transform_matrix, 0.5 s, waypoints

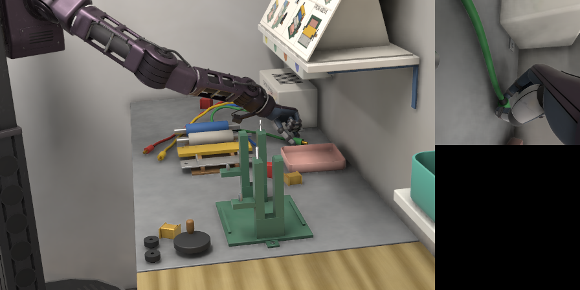R 573 -487 832, 16 -58 -80, 96 26 0, 5, tips 13 26 104, 13 51 105, 6 37 54, -8 33 49, -18 33 44. Base. Camera -583 -1791 1447, 53 78 -34, 81 -58 -5
matrix: -0.207 0.965 0.162 0.573 0.769 0.263 -0.583 -0.487 -0.605 0.004 -0.796 0.832; gripper: 0.005; thumb: 0.013 0.026 0.104; index: 0.013 0.051 0.105; middle: 0.006 0.037 0.054; ring: -0.008 0.033 0.049; little: -0.018 0.033 0.044
base: 0.000 0.000 0.000

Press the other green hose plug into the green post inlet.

matrix: -0.169 0.974 0.152 0.573 0.722 0.227 -0.654 -0.535 -0.671 -0.001 -0.741 0.887; gripper: 0.000; thumb: 0.015 0.042 0.099; index: 0.016 0.035 0.099; middle: 0.006 0.038 0.053; ring: -0.009 0.035 0.047; little: -0.018 0.035 0.043
